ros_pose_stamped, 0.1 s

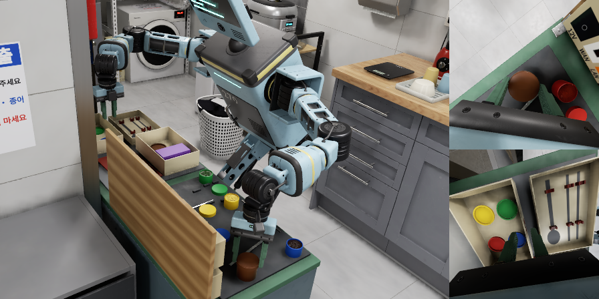R 544 -259 104, -1 0 -100, -100 1 1, 28. L 552 626 63, 17 14 -97, 65 -76 0, 59. Base. Camera 1186 1277 903, -54 -68 -49, -80 59 8
right_pose: {position: {x: 0.5436, y: -0.2586, z: 0.1042}, orientation: {x: 0.705, y: -0.709, z: -0.002, w: 0.003}}
right_gripper: {position: 0.0282}
left_pose: {position: {x: 0.5517, y: 0.6256, z: 0.0635}, orientation: {x: -0.932, y: -0.345, z: -0.106, w: 0.037}}
left_gripper: {position: 0.0594}
base: {forward: 0.0000, left: 0.0000, turn_left: 0.000}

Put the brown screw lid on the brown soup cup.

right_pose: {position: {x: 0.5438, y: -0.2586, z: 0.1045}, orientation: {x: 0.705, y: -0.709, z: -0.002, w: 0.002}}
left_pose: {position: {x: 0.5517, y: 0.6255, z: 0.0635}, orientation: {x: -0.932, y: -0.344, z: -0.105, w: 0.038}}
left_gripper: {position: 0.0724}
base: {forward: 0.0002, left: 0.0000, turn_left: 0.000}
